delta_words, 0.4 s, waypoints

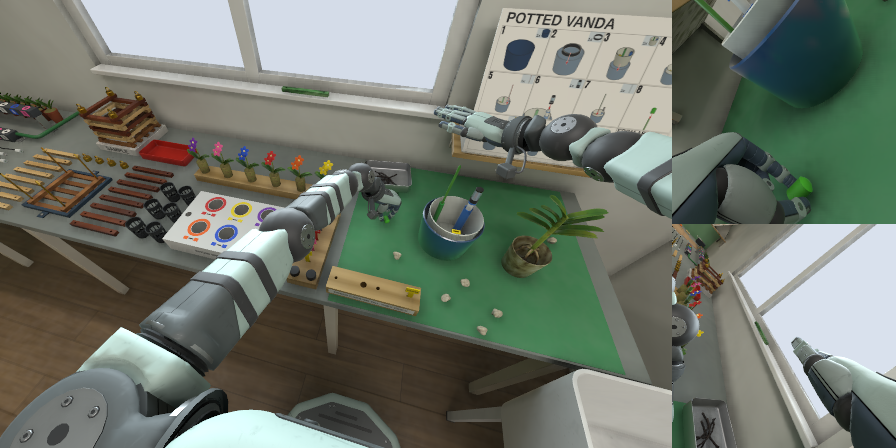R 260 359 502, -26 89 38, -50 -46 73, 25, tips 46 87 63, 23 122 80, 4 127 88, -15 121 82. L 152 625 523, -1 100 -1, -94 -1 -35, 5, tips 13 -25 104, 13 -49 105, 5 -37 60, -8 -34 53. Base. Head 15 51. Camera 1446, 0 78 62, 100 0 0

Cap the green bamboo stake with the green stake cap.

R up 1 tipaway 0 open 1i500500500m500502497r500500500 L left 2 up 34 near 2 tipaway 0 close 5t500491498i501507498m500500496r500500497 B500500500 E497500
